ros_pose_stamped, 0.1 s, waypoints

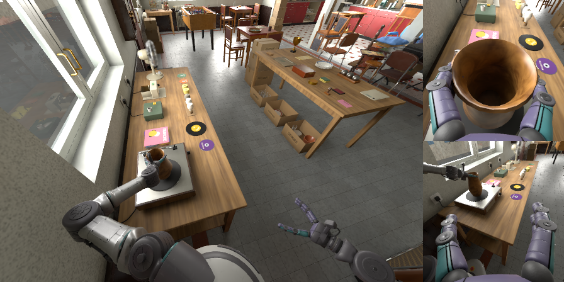R 284 -97 1170, 31 92 -23, 95 -31 2, 83, tips 0 -50 96, 8 49 97, -8 49 97. L 305 502 1019, 66 62 -44, 68 -73 0, 80, tips 0 48 96, 8 -45 97, -8 -41 97. Camera 48 38 1641, 59 33 -74, 49 -87 0
right_pose: {position: {x: 0.2838, y: -0.0967, z: 1.1699}, orientation: {x: -0.631, y: -0.465, z: -0.507, w: 0.358}}
right_gripper: {position: 0.0832}
right_thumb: {thumb_x: 0.0000, thumb_y: -0.0498, thumb_z: 0.0961}
right_index: {index_x: 0.0076, index_y: 0.0490, index_z: 0.0969}
right_middle: {middle_x: -0.0076, middle_y: 0.0490, middle_z: 0.0969}
left_pose: {position: {x: 0.3046, y: 0.5017, z: 1.0191}, orientation: {x: -0.788, y: -0.312, z: -0.494, w: 0.195}}
left_gripper: {position: 0.0796}
left_thumb: {thumb_x: 0.0000, thumb_y: 0.0480, thumb_z: 0.0958}
left_index: {index_x: 0.0076, index_y: -0.0448, index_z: 0.0968}
left_middle: {middle_x: -0.0076, middle_y: -0.0411, middle_z: 0.0972}

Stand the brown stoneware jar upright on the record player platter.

right_pose: {position: {x: 0.2842, y: -0.0962, z: 1.1704}, orientation: {x: -0.631, y: -0.465, z: -0.507, w: 0.358}}
left_pose: {position: {x: 0.3055, y: 0.5022, z: 1.0213}, orientation: {x: -0.790, y: -0.310, z: -0.493, w: 0.193}}
left_gripper: {position: 0.0644}
left_thumb: {thumb_x: 0.0000, thumb_y: 0.0304, thumb_z: 0.0995}
left_index: {index_x: 0.0076, index_y: -0.0280, index_z: 0.0995}
left_middle: {middle_x: -0.0076, middle_y: -0.0255, middle_z: 0.0990}
